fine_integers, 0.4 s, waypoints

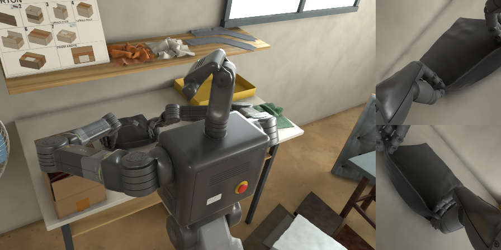R 538 -94 816, 0 0 -100, 97 24 0, 11, tips 15 29 125, 21 56 126, 4 54 125, -13 58 121, -28 60 109. L 556 105 832, 0 0 -100, -97 23 0, 0, tips 15 -38 125, 22 -52 126, 3 -53 125, -12 -47 122, -28 -49 109. Base. Camera -520 478 1805, 65 -47 -60, -52 -85 10
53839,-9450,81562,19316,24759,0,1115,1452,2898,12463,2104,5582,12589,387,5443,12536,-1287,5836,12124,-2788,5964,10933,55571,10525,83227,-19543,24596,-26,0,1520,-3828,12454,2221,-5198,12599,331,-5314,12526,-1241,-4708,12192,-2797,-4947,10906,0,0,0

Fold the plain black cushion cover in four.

53804,-9518,81309,19314,24747,-9,0,1542,3907,12484,2095,4697,12520,384,4625,12554,-1289,5081,12129,-2753,5028,10939,55584,10517,83222,-19541,24597,-19,0,1718,-5737,11710,2020,-4006,12109,385,-4833,12296,-1240,-4731,12190,-2788,-5017,10905,3,5,5
